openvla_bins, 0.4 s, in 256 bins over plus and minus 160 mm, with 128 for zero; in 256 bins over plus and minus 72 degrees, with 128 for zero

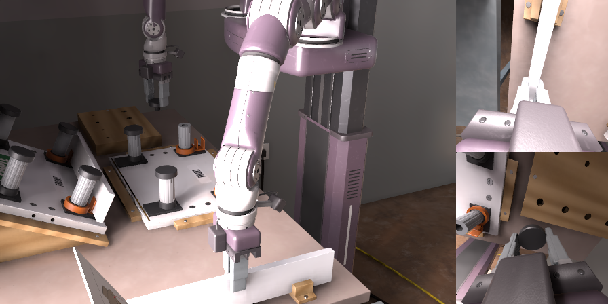R -216 -157 1689, 0 91 41, -78 -26 57, 50. L 13 229 991, -1 92 40, -40 -37 84, 15. Base. Camera 671, 1 -92 -40

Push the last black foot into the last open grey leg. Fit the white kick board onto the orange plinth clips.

175 139 67 128 128 128 110 128 128 128 128 128 128 0 128 128 128
